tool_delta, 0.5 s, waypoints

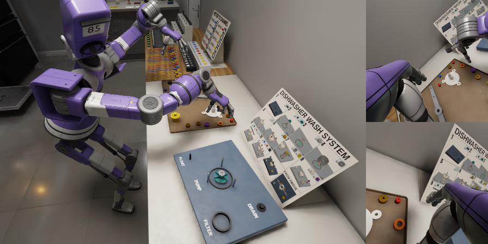R 183 618 765, 0 100 0, 96 0 -29, 96, tips 15 -12 123, 24 104 125, 6 106 126, -10 40 66. L -51 397 992, 0 100 0, -100 0 9, 96, tips 15 12 123, 21 -106 124, 4 -106 125, -13 -107 122. Base. Camera 730, 0 66 75, 100 1 0

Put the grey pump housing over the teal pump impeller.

R500500500t501500501i500501500m500500500r500500500 L500500500 B512534583
